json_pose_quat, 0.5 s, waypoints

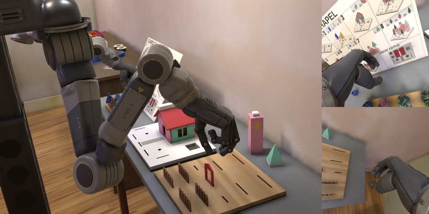R 331 -468 222, 0 0 -100, 91 -42 -1, 14, tips 15 32 124, 24 61 125, 6 62 125, -10 41 66, -22 39 60. L 373 389 92, 1 -8 -100, -98 -18 0, 30, tips 15 -24 124, 24 -69 125, 7 -70 125, -10 -40 66, -21 -39 60. Base. Camera -2 -1113 635, 29 88 -39, 93 -35 -9
{"right": {"position": [0.331, -0.468, 0.222], "rotation": [0.003, -0.844, -0.536, 0.000], "gripper": 0.014, "thumb": [0.015, 0.032, 0.124], "index": [0.024, 0.061, 0.125], "middle": [0.006, 0.062, 0.125], "ring": [-0.010, 0.041, 0.066], "little": [-0.022, 0.039, 0.060]}, "left": {"position": [0.373, 0.389, 0.092], "rotation": [0.027, 0.768, -0.639, 0.031], "gripper": 0.030, "thumb": [0.015, -0.024, 0.124], "index": [0.024, -0.069, 0.125], "middle": [0.007, -0.070, 0.125], "ring": [-0.010, -0.040, 0.066], "little": [-0.021, -0.039, 0.060]}, "base": [0.000, 0.000, 0.000]}

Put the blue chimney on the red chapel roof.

{"right": {"thumb": [0.015, 0.033, 0.125], "middle": [0.006, 0.061, 0.125], "ring": [-0.010, 0.041, 0.065], "little": [-0.021, 0.039, 0.060]}, "left": {"position": [0.352, 0.509, 0.060], "rotation": [0.007, 0.923, -0.385, 0.011], "gripper": 0.031}}
